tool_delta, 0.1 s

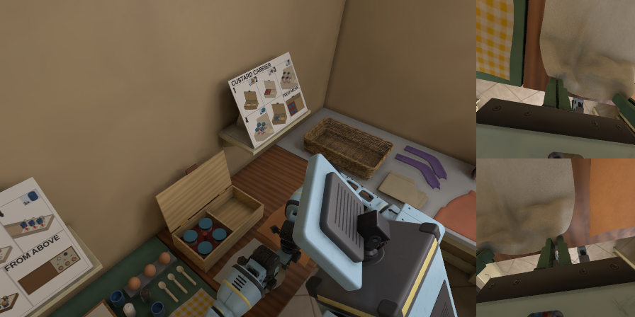R 185 1061 613, 0 100 0, 67 0 74, 9. L 87 1060 510, 0 100 0, 66 0 75, 2. Base. Camera 1141, 0 65 76, 100 0 0

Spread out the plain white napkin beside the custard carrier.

R517500487500500500496 L516501487500500500498 B500500500
